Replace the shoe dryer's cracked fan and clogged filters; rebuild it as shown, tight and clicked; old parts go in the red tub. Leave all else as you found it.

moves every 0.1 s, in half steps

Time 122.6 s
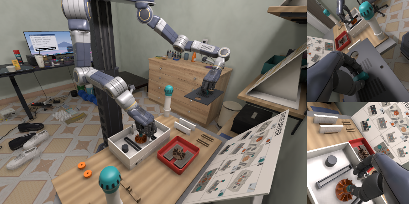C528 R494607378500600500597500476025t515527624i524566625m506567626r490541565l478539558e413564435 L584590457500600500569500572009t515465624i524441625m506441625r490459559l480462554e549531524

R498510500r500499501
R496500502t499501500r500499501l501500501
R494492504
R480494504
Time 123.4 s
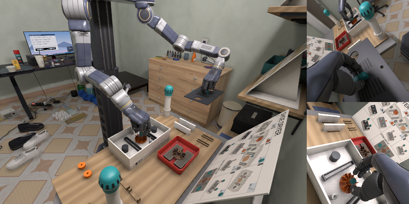C528 R489607380500600500597500476024t515528624i524566625m506567626r490540566l479539559e412565440 L584590457500600500569500572009t515465624i524441625m506441625r490459559l480462554e549531524

hold
hold
hold
R496510502t500504500i500495500m500494500
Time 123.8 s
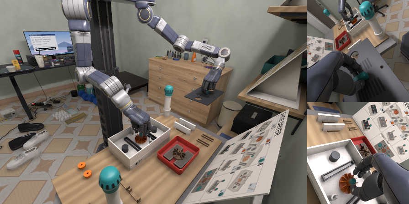C528 R489607379500600500597500477024t515528624i524566626m506566626r490540566l479539559e412565440 L584590456500600500569500572009t515465624i524441625m506441625r490459559l480462554e549531524

R496518502
R498516500t500504500i500494500m500494500
R498508500t500504500i500494500m500494500
R498502500t500504500i500494500m500494500
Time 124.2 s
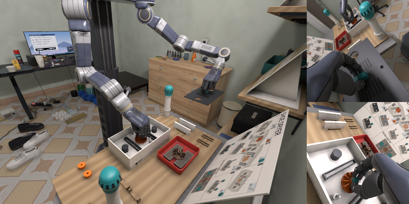C528 R489610380500600500597500477011t515533624i524559626m506559626r490540566l479539559e412565440 L584590457500600500569500572009t515465624i524441625m506441625r490459559l480462554e549531524

Rt500504500i500494499m500496499
Rt501503499i499498499
Rt501510497i499496498m500495497r500501498l500500498
R496498500t502516494i498493497m499492496r500500497
R496494500t502517494i498492497r500500497l501500497
R498494500i498491497m499491496r500500497
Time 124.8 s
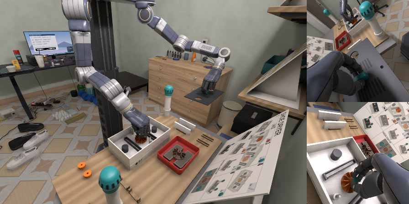C528 R489610380500600500597500477008t515535624i524557625m506557626r490540564l479539557e412565440 L584590457500600500569500572009t515465624i524441625m506441625r490459559l480462554e549531524

Rt501514495m500491496r500500497l501501498
Rt501516495m500491496r500500497l500500498
Rr500500497l500500498
Rt501512496i499493498m500493497
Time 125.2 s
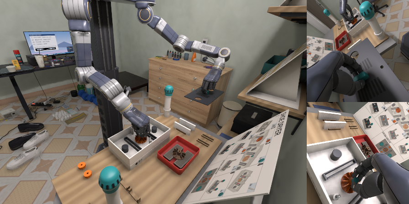C528 R489610380500600500597500477008t515535624i524557625m506557626r491540560l479540554e412565440 L584590457500600500569500572009t515465624i524441625m506441625r490459559l480462554e549531524

Rt500504499i500498499m500498499r500500501l500500501
Rt500499500i500501500m500501500
R498494502t500498500i499502500m500502500
R498488502t500497500i499503500m500503500
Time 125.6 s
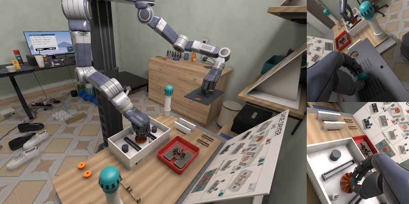C528 R489609379500600500597500476012t515532624i523559626m506559626r491540561l479540555e412565440 L584590457500600500569500572009t515465624i524441625m506441625r490459559l480462554e549531524

R498464502t500496500i500504500m500504500
R504440504498496500500t500493500i500509500m500509500r500500502l500500502
R532444521496480498500t500495500
R565464537494462494500r500500502
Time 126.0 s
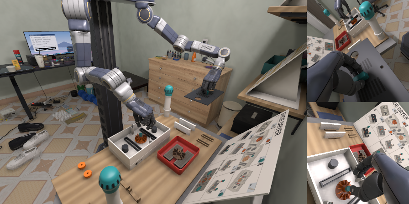C528 R494599382502600498599498487027t515526624i523567626m506567626r491540563l479540557e412564437 L584590457500600500569500572009t515465624i524441625m506441625r490459559l480462554e549531524

R583484545492452493500r500500502l500500502
R587494547490450495500
R586496549490448495500r499500502l500500502
R586496549491448493500
